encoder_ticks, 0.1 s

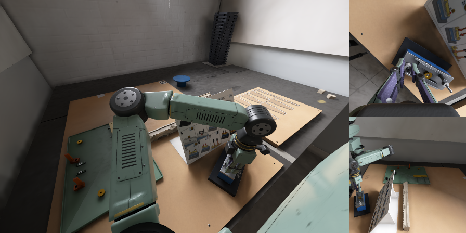R joints 9 109 81 124 70 87 -6, 329 -369 119, 1 0 -100, 78 -62 1, 15. Torso joints 607. Base. Camera 230 -44 577, 67 -41 -62, -52 -86 0
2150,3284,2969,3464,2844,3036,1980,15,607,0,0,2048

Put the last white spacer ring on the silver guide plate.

2151,3284,2968,3469,2843,3034,1975,7,607,0,0,2048
